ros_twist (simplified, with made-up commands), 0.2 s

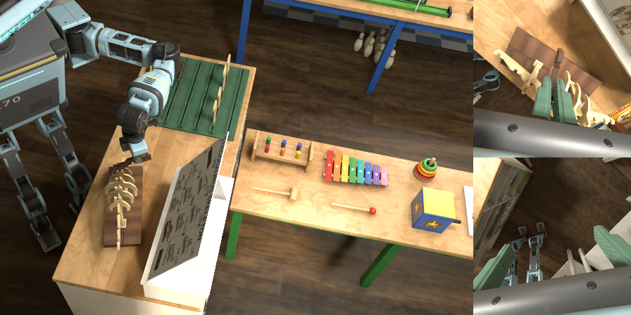R 434 -345 373, 0 0 -100, 0 -100 0, 110. L 513 199 247, -1 1 -100, 97 -22 -1, 5. Base. Camera 1369 -210 1567, -41 42 -81, 61 79 9

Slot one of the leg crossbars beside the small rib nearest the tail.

right_twist: {linear: {x: 0.000, y: 0.000, z: 0.000}, angular: {x: 0.00, y: 0.00, z: 0.00}}
right_gripper: {position: 0.110}
left_twist: {linear: {x: 0.164, y: -0.177, z: 0.023}, angular: {x: 0.00, y: 0.00, z: -0.50}}
left_gripper: {position: 0.000}
cmd_vel: {linear: {x: 0.000, y: 0.000}, angular: {z: 0.00}}
